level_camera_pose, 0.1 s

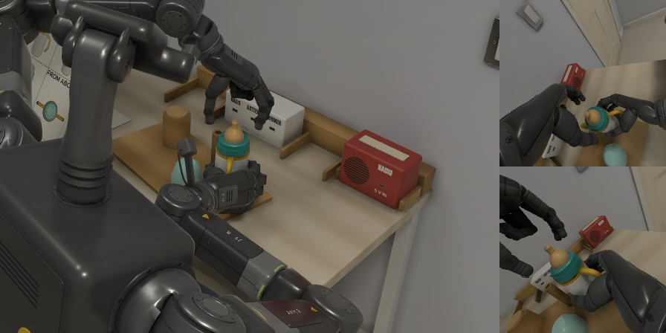R 31 881 1247, -6 31 95, 100 0 7, 50, tips 15 14 124, 22 78 125, 4 80 125, -12 80 121, -27 75 109. L 30 776 1247, -2 100 2, -100 -2 -4, 69, tips 15 -5 124, 24 -89 125, 6 -89 125, -10 -40 65, -22 -40 59. Base. Camera 957, 4 57 82, 100 -7 0
R508720562494531595600500507050t500500500i500500500m500500500r500500500l500500500 L508694562498600502400498496069t500500500i500500500m500500500r500500500l500500500 B500500500

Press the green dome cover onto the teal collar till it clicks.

R508720562494531595600500507035t499535491i499482497m501487498r500495500 L500685564499600501401499486070r500500501l501501501
